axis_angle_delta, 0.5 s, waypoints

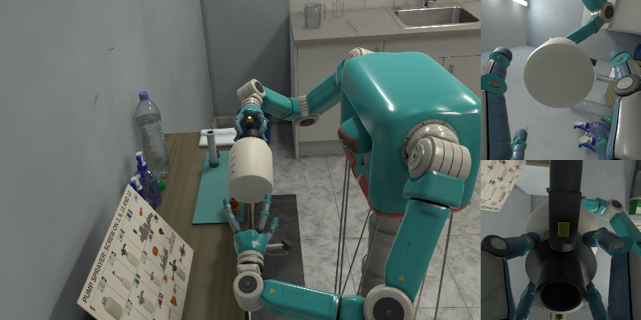R 401 -93 325, 9 96 -25, -74 23 63, 65, tips 0 -39 122, 39 0 122, 0 40 122, -40 0 122. L 418 152 256, -10 -96 27, -81 -8 -58, 126, tips 0 73 123, 73 0 123, 0 -73 123, -73 0 123. Base. Camera 431 1061 981, 0 -85 -53, -100 5 -8

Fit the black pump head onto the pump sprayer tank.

right position: 0.0 0.0 0.0; rotation: 0.94 0.32 -0.14 0.2; gripper: 5.1; thumb: 0.0 3.5 -1.5; index: -4.8 0.1 -2.7; middle: -0.1 -4.8 -2.7; ring: 4.8 0.1 -2.7
left position: 0.1 -2.4 0.9; rotation: 0.23 0.95 -0.23 6.1; thumb: 0.0 -0.1 0.0; index: 0.0 0.0 0.0; middle: 0.0 0.0 0.0; ring: 0.0 0.0 0.0
base: 0.0 0.0 0.0
